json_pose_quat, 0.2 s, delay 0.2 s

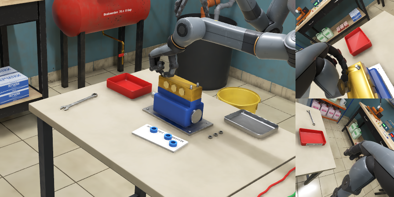R 480 -174 263, 0 0 -100, 100 0 0, 96, tips 17 -13 122, 29 106 123, 6 107 125, -18 107 121. L 592 188 142, -1 0 -100, -80 59 1, 2, tips 17 -32 107, 25 -56 109, 6 -44 68, -13 -41 60. Base. Camera 634 1745 787, 0 -90 -43, -100 -3 5
{"right": {"position": [0.480, -0.174, 0.263], "rotation": [0.000, -0.707, -0.707, 0.000], "gripper": 0.096, "thumb": [0.017, -0.013, 0.122], "index": [0.029, 0.106, 0.123], "middle": [0.006, 0.107, 0.125], "ring": [-0.018, 0.107, 0.121]}, "left": {"position": [0.592, 0.188, 0.142], "rotation": [0.006, 0.451, -0.893, 0.000], "gripper": 0.002, "thumb": [0.017, -0.032, 0.107], "index": [0.025, -0.056, 0.109], "middle": [0.006, -0.044, 0.068], "ring": [-0.013, -0.041, 0.060]}, "base": [0.000, 0.000, 0.000]}

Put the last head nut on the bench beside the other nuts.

{"right": {"position": [0.480, -0.175, 0.263]}, "left": {"position": [0.592, 0.188, 0.146], "gripper": 0.001, "thumb": [0.017, -0.035, 0.106], "index": [0.025, -0.052, 0.107], "middle": [0.006, -0.045, 0.065], "ring": [-0.013, -0.042, 0.058]}}
